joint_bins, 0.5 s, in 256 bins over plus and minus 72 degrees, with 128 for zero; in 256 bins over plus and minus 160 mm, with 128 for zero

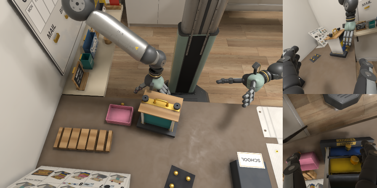R joints 58 59 -118 120 -37 -51 60, 307 -284 863, 20 -8 -98, 29 96 -1, 126, tips 0 -88 138, 23 86 139, 0 86 140, -23 86 139. L joints 20 57 -90 103 19 28 97, 349 58 973, 36 -93 -12, -85 -27 -44, 126, tips 0 88 138, 23 -86 139, 0 -86 139, -23 -86 140. Torso joints 931. Base. Camera 764 -311 1661, -51 -3 -86, 0 100 -3

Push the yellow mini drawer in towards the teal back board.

125 128 127 131 131 123 128 255 128 124 125 128 133 124 128 133 124 128 133 124 128 128 128 128 128 128 128 255 128 128 128 128 128 128 128 128 128 128 128 128 128 128 128 128
